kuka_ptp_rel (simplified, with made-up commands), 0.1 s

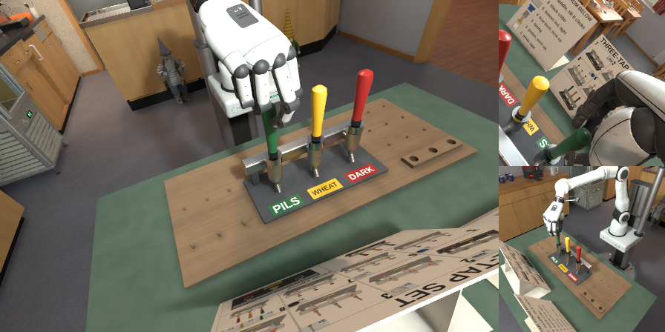R joints 21 9 94 14 61 -72, 646 -114 264, 0 0 -100, 94 35 0, 38, tips 21 37 177, 33 95 178, 8 96 178, -14 57 93, -31 56 83. Torso joints 462. Base. Camera 1019 -262 518, -69 16 -70, 36 92 -14

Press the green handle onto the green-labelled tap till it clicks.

PTP_REL {A1 0.05, A2 -0.05, A3 -0.91, A4 -0.66, A5 1.04, A6 0.23}
GRIP(49.6)
SET_little({little_x 0.7, little_y -0.9, little_z 0.6})
